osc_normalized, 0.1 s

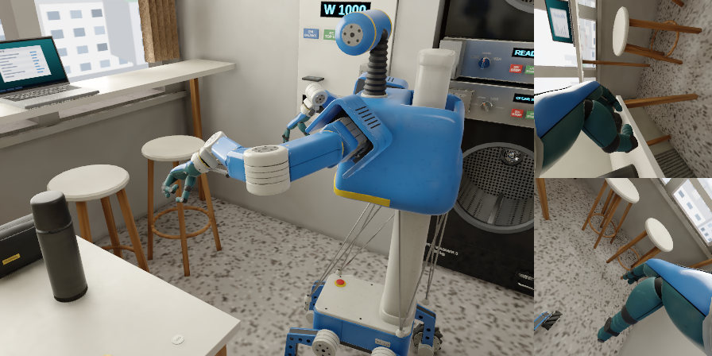R 385 -266 77, -21 0 -98, 98 0 -21, 96, tips 15 -12 123, 21 106 124, 4 106 125. L 544 406 101, 16 62 -77, -97 25 0, 18, tips 17 -24 107, 17 -70 107, 6 -44 74. Base. Camera -160 1289 679, 37 -83 -42, -91 -41 0

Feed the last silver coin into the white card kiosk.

[0.000, 0.002, 0.001, 0.000, 0.000, 0.000, -1.00, 0.000, 0.000, 0.000, 0.000, 0.000, 0.000, 0.000, 0.000, 0.000, 0.000, 0.002, -0.001, 0.000, 0.000, 0.000, 0.61, 0.000, 0.000, 0.000, 0.000, 0.000, 0.000, 0.000, 0.000, 0.000, 0.005, 0.040, 0.087]
